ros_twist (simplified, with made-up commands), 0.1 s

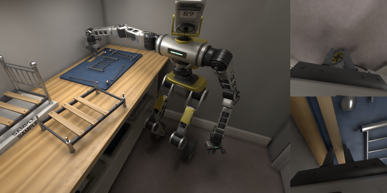R 113 -783 818, -1 -1 -100, -25 97 -1, 28. L 49 350 350, 0 0 -100, 71 -71 0, 30. Base. Camera 906 397 1430, -62 -48 -62, -62 79 0

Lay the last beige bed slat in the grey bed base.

right_twist: {linear: {x: 0.014, y: 0.014, z: 0.160}, angular: {x: 0.00, y: 0.00, z: 0.00}}
right_gripper: {position: 0.000}
left_twist: {linear: {x: 0.000, y: 0.000, z: 0.000}, angular: {x: 0.00, y: 0.00, z: 0.00}}
left_gripper: {position: 0.030}
cmd_vel: {linear: {x: 0.000, y: 0.000}, angular: {z: 0.00}}
